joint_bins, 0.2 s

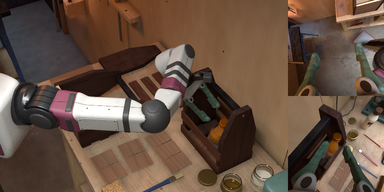R joints 8 89 89 -132 100 -70, 336 -614 1141, -6 -65 -75, -91 35 -22, 42. L joints 55 119 109 -49 104 -1, 251 291 1412, 42 -11 -90, -57 -81 -17, 100. Torso joints 867. Camera -638 -729 2111, 69 23 -68, 29 -96 -4

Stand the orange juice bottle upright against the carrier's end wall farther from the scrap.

128 126 124 127 127 127 108 128 128 128 128 128 128 255 128
